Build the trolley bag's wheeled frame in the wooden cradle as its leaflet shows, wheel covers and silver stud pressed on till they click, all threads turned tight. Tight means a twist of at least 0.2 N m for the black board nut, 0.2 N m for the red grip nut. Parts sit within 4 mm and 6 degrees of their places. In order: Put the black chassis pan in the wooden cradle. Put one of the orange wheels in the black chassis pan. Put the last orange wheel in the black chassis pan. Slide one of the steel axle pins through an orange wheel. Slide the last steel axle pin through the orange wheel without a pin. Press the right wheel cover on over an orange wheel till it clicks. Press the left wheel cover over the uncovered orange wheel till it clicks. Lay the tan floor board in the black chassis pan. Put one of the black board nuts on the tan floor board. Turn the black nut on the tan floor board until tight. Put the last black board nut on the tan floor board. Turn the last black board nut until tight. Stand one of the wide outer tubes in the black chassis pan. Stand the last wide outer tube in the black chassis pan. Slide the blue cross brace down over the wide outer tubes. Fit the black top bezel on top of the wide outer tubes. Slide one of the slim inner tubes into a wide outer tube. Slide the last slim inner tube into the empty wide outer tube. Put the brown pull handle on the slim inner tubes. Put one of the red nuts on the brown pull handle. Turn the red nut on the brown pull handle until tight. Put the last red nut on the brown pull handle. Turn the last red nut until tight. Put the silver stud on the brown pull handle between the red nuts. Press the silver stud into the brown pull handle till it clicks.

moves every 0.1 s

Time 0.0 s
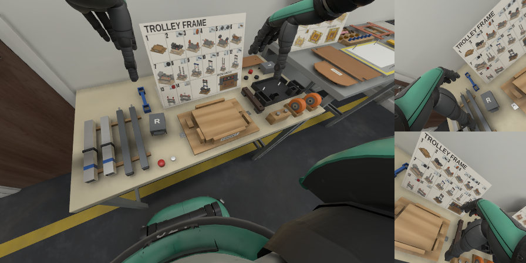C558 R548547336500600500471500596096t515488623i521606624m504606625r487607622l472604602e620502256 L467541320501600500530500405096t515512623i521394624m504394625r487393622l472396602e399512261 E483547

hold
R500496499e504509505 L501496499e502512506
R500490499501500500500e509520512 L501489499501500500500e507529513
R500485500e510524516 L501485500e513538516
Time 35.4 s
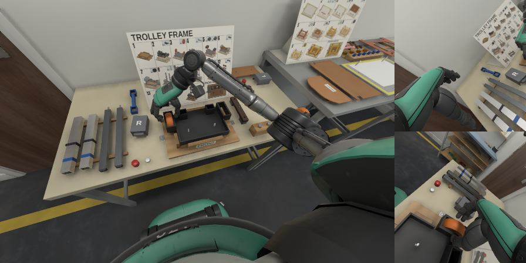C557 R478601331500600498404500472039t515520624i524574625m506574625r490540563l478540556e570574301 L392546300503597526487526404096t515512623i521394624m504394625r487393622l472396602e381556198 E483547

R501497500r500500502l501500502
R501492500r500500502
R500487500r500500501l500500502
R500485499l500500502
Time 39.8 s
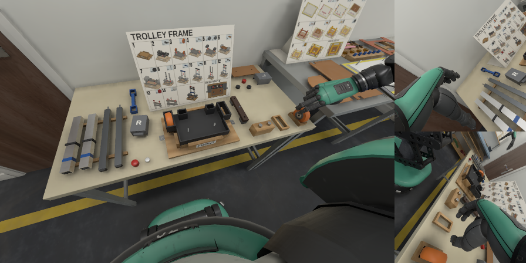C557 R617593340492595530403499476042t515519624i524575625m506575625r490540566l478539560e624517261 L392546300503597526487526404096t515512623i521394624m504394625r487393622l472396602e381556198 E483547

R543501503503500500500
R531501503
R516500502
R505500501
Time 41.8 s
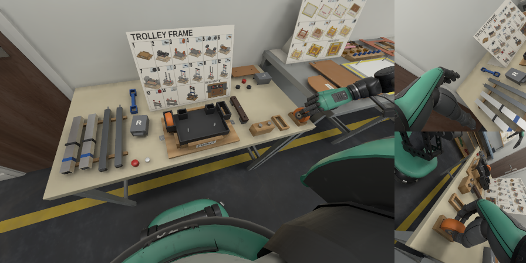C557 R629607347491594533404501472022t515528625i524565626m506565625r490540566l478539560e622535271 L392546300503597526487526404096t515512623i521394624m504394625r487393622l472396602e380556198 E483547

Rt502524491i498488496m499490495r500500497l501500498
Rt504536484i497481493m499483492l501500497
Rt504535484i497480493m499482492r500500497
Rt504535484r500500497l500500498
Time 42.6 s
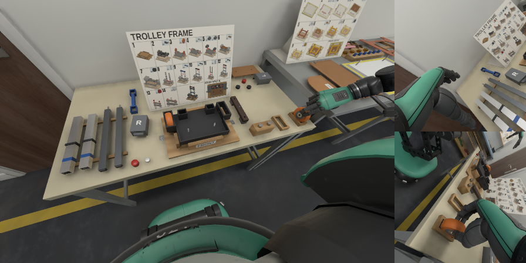C557 R629606347491594533404501472018t515531624i523564625m506564625r490540559l479540554e622535271 L392546300503597526487526404096t515512623i521394624m504394625r487393622l472396602e380556198 E483547

R500483499t503526490i498486495m499487495l500501498
R500481499t503525490m499488495r500501498l500500498
R500478500t503524491i498487496l500501498
R500477500r499501499l500501499
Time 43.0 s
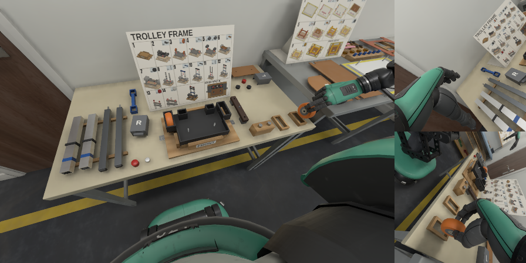C557 R629598347491594533404501472018t515531624i523564625m506564625r490541557l479541551e623531269 L392546300503597526487526404096t515512623i521394624m504394625r487393622l472396602e380556198 E483547

R500484500t503523491r499501499
Rr500502499
hold
Rt503524491i498486495
Rt503525491
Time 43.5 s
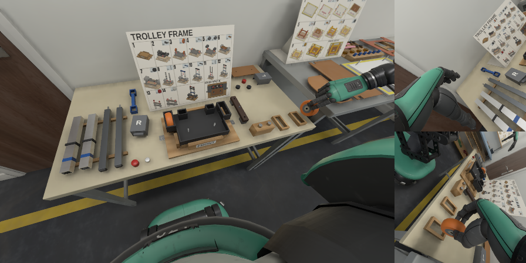C557 R629595347491594533404501472018t515531624i524564625m506564625r490543556l478542551e623530268 L392546300503597526487526404096t515512623i521394624m504394625r487393622l472396602e380556198 E483547

R492498499499500500500
R478496500497500500500
R463493500496500499500
R452491500496499499500
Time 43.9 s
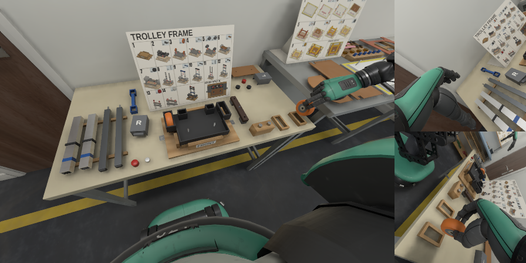C557 R622594347492595530404500472018t515531624i523564625m506564625r490543556l478542551e623527267 L392546300503597526487526404096t515512623i521394624m504394625r487393622l472396602e380556198 E483547

R446490500495499499500
R444490500494500499500
R444490500494500499500
R445490501495500499500
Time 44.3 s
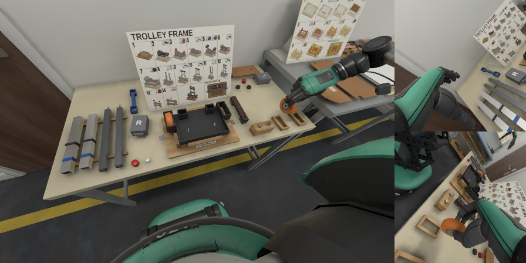C557 R600591347494597522404500472018t515531624i523564625m506564625r490543556l478542551e623525266 L392546300503597526487526404096t515512623i521394624m504394625r487393622l472396602e380556198 E483547

R444490501495500500500
R444490501495500500500
R444490501495500499500
R445490501495500499500
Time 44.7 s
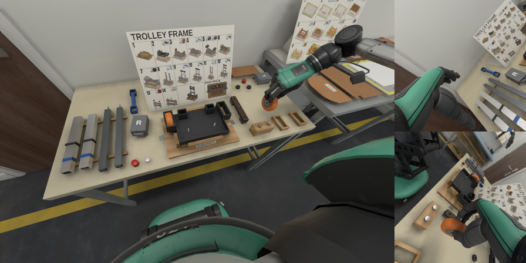C557 R577587347495599515404500472018t515531624i523564625m506564625r490543556l478542551e622531271 L392546300503597526487526404096t515512623i521394624m504394625r487393622l472396602e380556198 E483547

R445490501495500499500
R445490501495500499500t502525490
R444490501495500499500
R444490501495500500500e476525530
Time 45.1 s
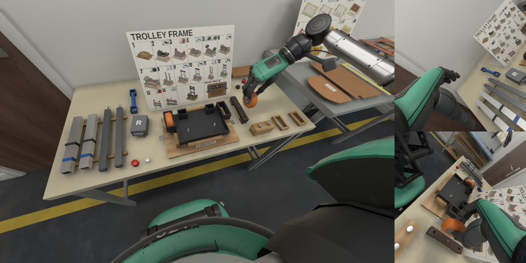C557 R555583347497600507404499472018t514531624i523564625m506564625r490543556l478542551e616543281 L392546300503597526487526404096t515512623i521394624m504394625r487393622l472396602e380556198 E483547

R448492501495500500500e474519530
R454495501496500500500
R466502500497500499500
R481511500498500500500
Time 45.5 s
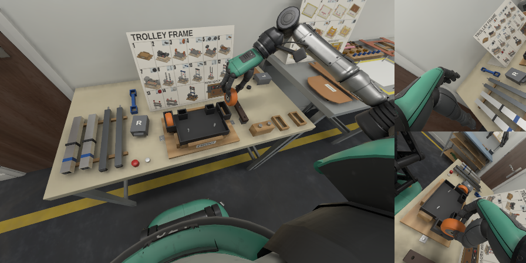C557 R536582348498600501404498471018t514531624i523564625m506564625r490543556l478542551e606550291 L392546300503597526487526404096t515512623i521394624m504394625r487393622l472396602e381556198 E483547

R493514500
hold
hold
hold
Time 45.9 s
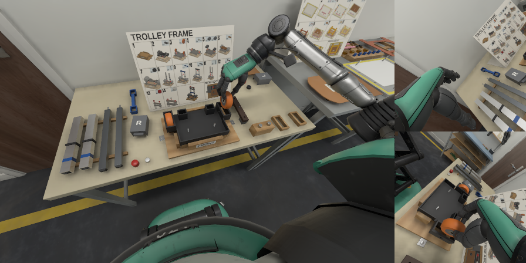C557 R535586348498600500404498472018t514531624i523564625m506564625r490543556l478542551e605552291 L392546300503597526487526404096t515512623i521394624m504394625r487393622l472396602e380556198 E483547

hold
R500502500500500499500
R500505499
R499507499
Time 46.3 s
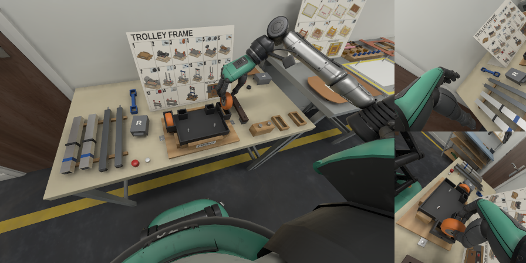C557 R534587347498600500404499472018t514531624i523564625m506564625r490543556l478542551e605552291 L392546300503597526487526404096t515512623i521394624m504394625r487393622l472396602e381556198 E483547

R499508499500501500500
R500509500
R500508500
R500505500
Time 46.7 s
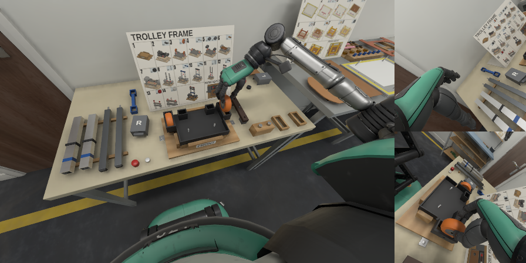C557 R534591347499600500404499472018t514531624i523564625m506564625r490543556l478542551e605553291 L392546300503597526487526404096t515512623i521394624m504394625r487393622l472396602e381556198 E483547

hold
hold
hold
R500507500500500499500
R501515500
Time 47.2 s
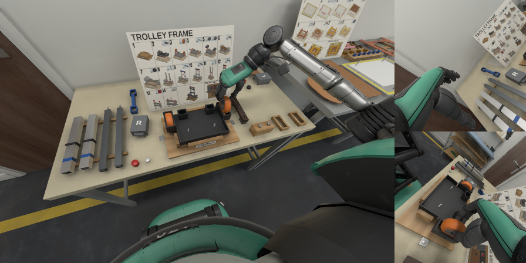C557 R534593348499600500404499472018t514531624i523564625m506564625r490543556l478542551e605553291 L392546300503597526487526404096t515512623i521394624m504394625r487393622l472396602e381556198 E483547

R500519500
R500517500
R500515499
R501512499
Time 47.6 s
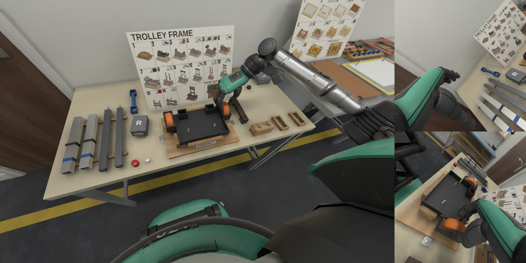C557 R534600347500600500404499472018t514531624i523564625m506564625r490543556l478542551e605555290 L392546300503597526487526404096t515512623i521394624m504394625r487393622l472396602e381556198 E483547

R500507500
hold
hold
Rt503526490i498486495m500487494
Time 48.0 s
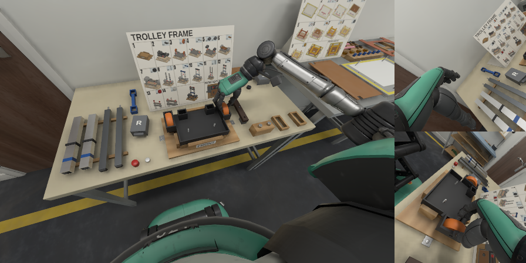C557 R534601347499600500404499472018t514531624i523563625m506564625r490543556l478542551e605556290 L392546300503597526487526404096t515512623i521394624m504394625r487393622l472396602e381556198 E483547

hold
Rt501514496i499493498m500493498
Rt500500499i500500501m499500500
Rt500499500i500501500m499501500
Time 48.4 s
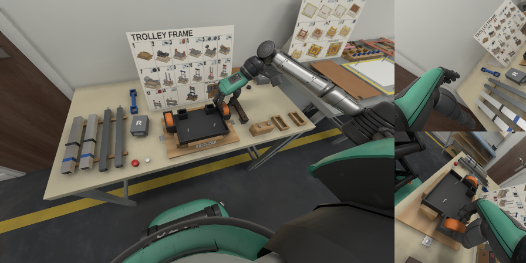C557 R534601347499600500404499472021t514528624i523564625m506565625r490543556l478542551e605556290 L392546300503597526487526404096t515512623i521394624m504394625r487393622l472396602e381556198 E483547

Rt500499500i500502500m500502500
Rt500499500i500503500m500502500
Rt500499500i500503500m500503500
Rt501491500i500510500m500508500r500498504l500498502
Rt501492500i500512500l501497503
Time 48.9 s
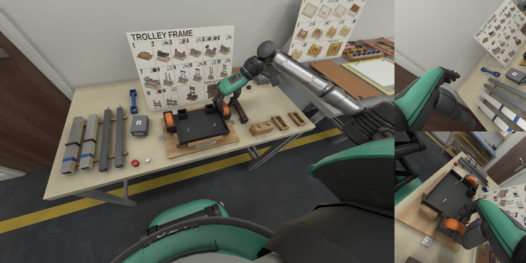C557 R534601347499600500404499472029t514525624i523569625m506569625r490542557l478541552e605556290 L392546300503597526487526404096t515512623i521394624m504394625r487393622l472396602e381556198 E483547

Ri500506500r500498507l500498505
Rl500499504
R500497500i500498500r500500504l500500503
R500492500r500500502
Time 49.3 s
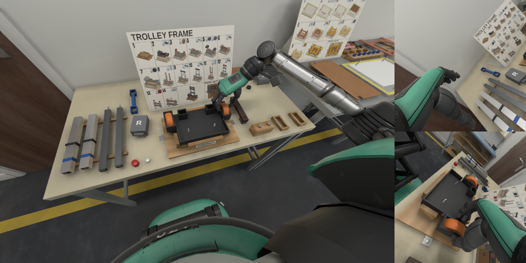C557 R534601347500600500404499472040t515519624i523575625m506574625r490540564l478539557e605556290 L392546300503597526487526404096t515512623i521394624m504394625r487393622l472396602e381556198 E483547

R500487500r500500502l501500502
R501485499
R500483499499500500500l500500502
R500481500
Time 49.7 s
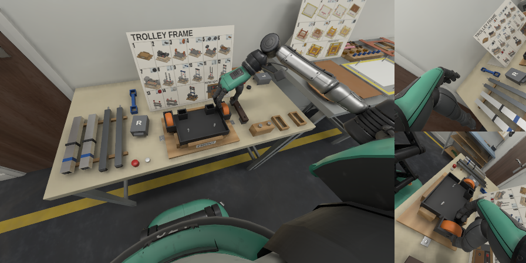C557 R535595347499600500404499472040t515519624i523574625m506574625r490540566l479539559e605555290 L392546300503597526487526404096t515512623i521394624m504394625r487393622l472396602e381556198 E483547

R500484500
hold
hold
R500500500
hold
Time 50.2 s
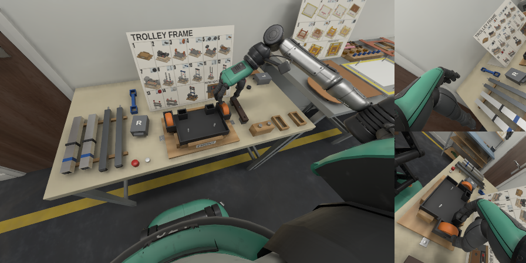C557 R535591347499600499404499472040t515519624i523574625m506574625r490540566l478539560e605554291 L392546300503597526487526404096t515512623i521394624m504394625r487393622l472396602e380556198 E483547

Ri500501500
Rt500497501i499505501m500496498
Rt500488502i497515502m499483488
Rt500477501i495523501m500471468
Rt500474498i494522498m501477459
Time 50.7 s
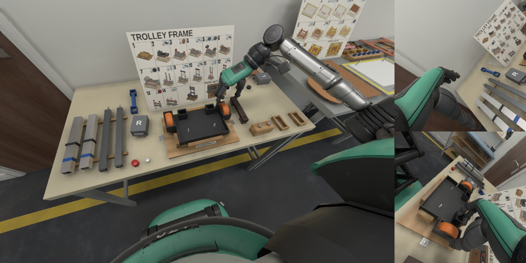C557 R535591347499600499404499472052t515506626i520590627m505554610r490540566l478539560e605554291 L392546300503597526487526404096t515512623i521394624m504394625r487393622l472396602e381556198 E483547

Ri495515496m501489466
Rm501497486
Rt501497499m500499494
Rm500500497
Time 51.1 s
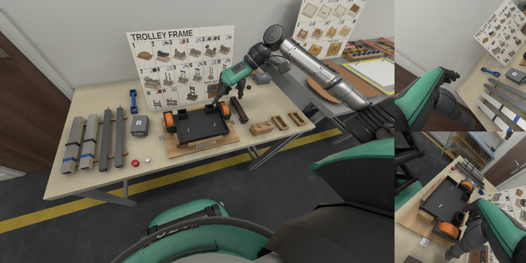C557 R535591347499600499404499472068t515489623i516601625m506543577r490540566l478539560e605554291 L392546300503597526487526404096t515512623i521394624m504394625r487393622l472396602e381556198 E483547

hold
hold
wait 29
R500499500
Re497507499
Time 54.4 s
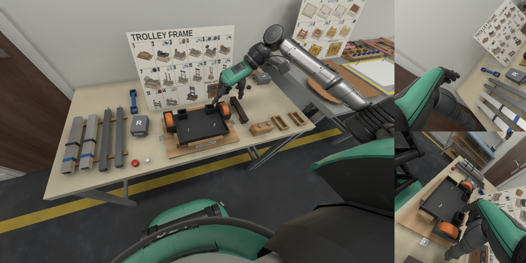C557 R535591347499600499404499472069t515488623i516601625m506543575r490540566l478539560e605554291 L392546300503597526487526404096t515512623i521394624m504394625r487393622l472396602e381556198 E483547

Re493516499
R500500500e490522498
R500500500501500500500e488523499
R499499501e486523499
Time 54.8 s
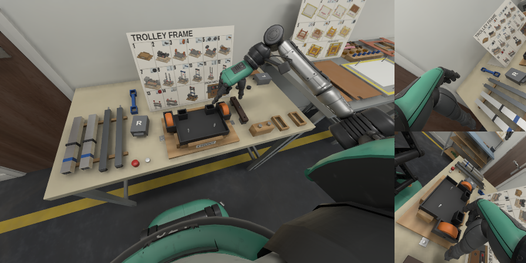C557 R535591347499600500404499472069t515488623i516602625m506543575r490540566l478539560e602561290 L392546300503597526487526404096t515512623i521394624m504394625r487393622l472396602e381557198 E483547

Re489517500
R500499500
hold
hold
hold
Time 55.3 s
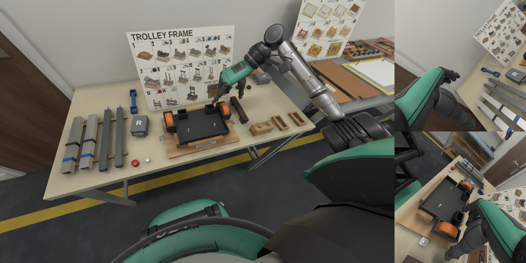C557 R534591347499600500404499472069t515488623i516602625m506543575r490540566l478539560e599565290 L392546300503597526487526404096t515512623i521394624m504394625r487393622l472396602e380556198 E483547

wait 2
R502500499t500502501i499500500
R514502493504497502500t500511501i500494500
R528503487508494504500t500516501i500489500
R538504483510493505500t500513500i500489500
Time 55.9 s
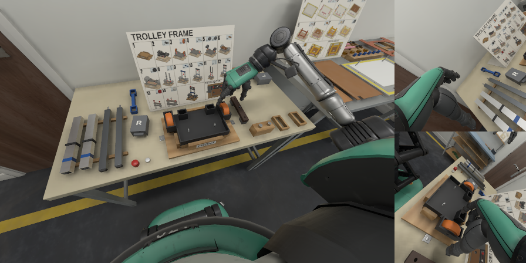C557 R540592345497600505405498469055t515499625i515594626m506543575r490540566l478539560e605564285 L392546300504597526487526404096t515512623i521394624m504394625r487393622l472396602e381556198 E483547

R541505482510492506500t500511500i500489500
R540505482511491506500t500512500i500488500
R539504482511491506500t500514500i500489500e521496460
R539504483511491505500t500512500i500488500e510514460
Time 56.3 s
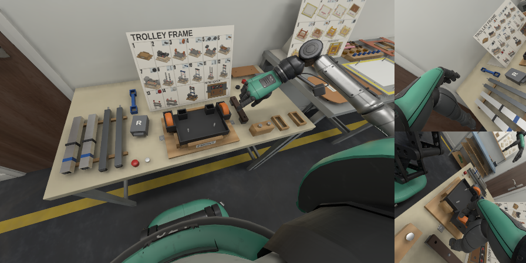C557 R556593339487597520409496458032t515514624i515579626m506543575r490540566l478539560e617558269 L392546300503597526487526404096t515512623i521394624m504394625r487393622l472396602e381557198 E483547

R544506481511491506500t500509500i500490500
R550507480513490506500t500506500i500495500
R554508478514490507500t500502500i500497500
R555508478513490507500t500499500i500498500
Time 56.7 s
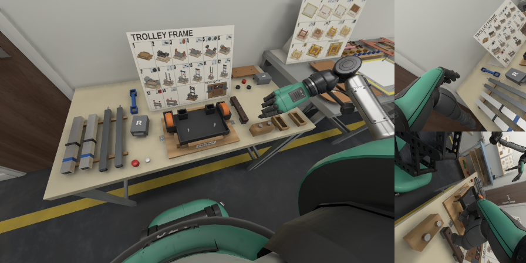C557 R575595331474590536416497446019t515523624i515571626m506543575r490540566l478539560e616569252 L392546300504597526487526404096t515512623i521394624m504394625r487393622l472396602e381556198 E483547

R547508481511491506500t500505499i500491498m500500498r500500499l501500499e497509472
R536506485508493504500t499500500i500499500m500500499r500500501l501500500e502498480
R521504491505496502500t500501500e504494488
R509502496m500500501
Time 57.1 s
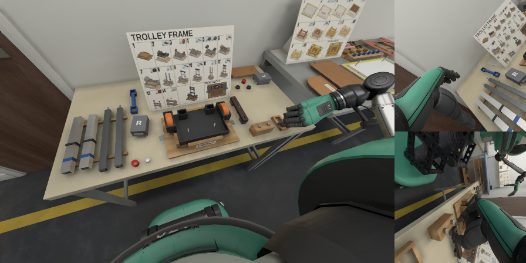C557 R589597325464582545421499438017t515524624i516568625m506543573r490540566l479539560e616571243 L392546300503597526487526404096t515512623i521394624m504394625r487393622l472396602e380556198 E483547

hold
hold
R496509505
R493517509499499500500
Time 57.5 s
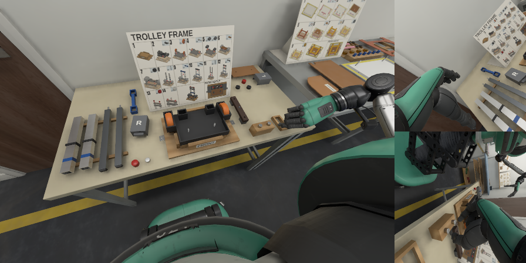C557 R589598326464582544422500438017t515524624i516569626m506543574r490540566l479539560e616571243 L392546300503597526487526404096t515512623i521394624m504394625r487393622l472396602e381556198 E483547

R491521511
R492519510
R493516508
R495513506
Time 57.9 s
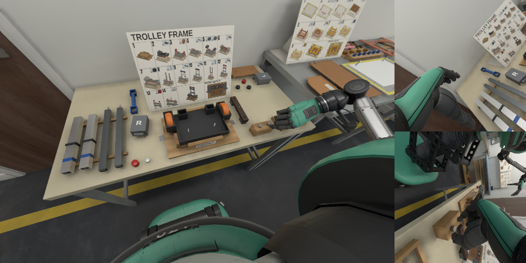C557 R586606330464583543422499437017t515524624i516569626m506543574r490540566l479539560e616571246 L392546300503597526487526404096t515512623i521394624m504394625r487393622l472396602e381556198 E483547

R495511505
R496509505
R497506503
hold
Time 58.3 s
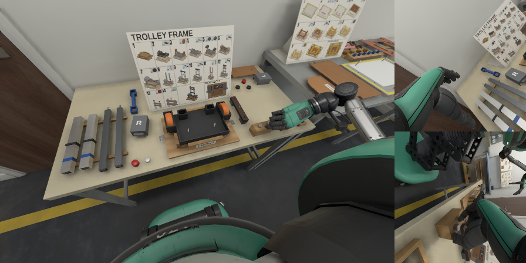C557 R584609332464583543422499437017t515524624i515569626m506543574r490540566l479539560e615572248 L392546300503597526487526404096t515512623i521394624m504394625r487393622l472396602e381556198 E483547

hold
Rt500506500i500495500
Rt500511500
Rt499500500i500494500
